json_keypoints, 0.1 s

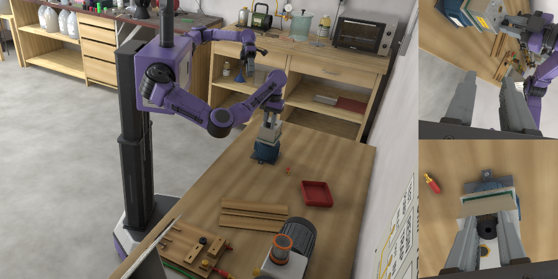R 531 -53 196, 1 -1 -100, -95 31 -1, 24. L 416 200 331, 19 -80 -57, 15 -56 82, 30. Base. Camera 451 -1417 934, -11 84 -53, 98 17 6
{"right": {"points": [529.9, -52.3, 315.5, 551.6, -59.9, 195.7, 509.9, -46.5, 195.3]}, "left": {"points": [392.8, 295.7, 399.8, 419.4, 186.3, 351.3, 411.9, 214.1, 310.3]}, "base": [0.0, 0.0, 0.000]}

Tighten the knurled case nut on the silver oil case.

{"right": {"points": [529.8, -51.0, 315.4, 544.7, -63.1, 195.6, 516.5, -40.6, 195.3]}, "left": {"points": [392.1, 296.0, 399.8, 418.7, 186.6, 351.4, 411.3, 214.4, 310.4]}}
